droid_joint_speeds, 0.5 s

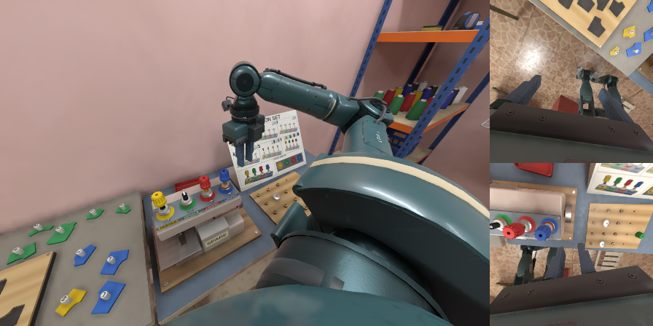R joints 98 85 -77 124 103 -107 44, 323 -363 1064, -1 0 -100, -5 -100 0, 25. L joints -6 114 26 123 120 -92 40, 323 329 1112, 0 0 -100, 0 -100 0, 110. Torso joints 397. Base. Head -51 37. Camera 84 -68 1339, 50 -62 -60, -78 -63 0

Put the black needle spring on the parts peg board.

[0.16, -0.87, -0.24, -0.23, 0.04, 0.19, 1.08, 0.77, 0.00, -0.01, 0.00, 0.01, -0.01, 0.00, 0.00, 0.00, 0.002, 0.000, 0.000, 0.000, 0.00, 0.00]
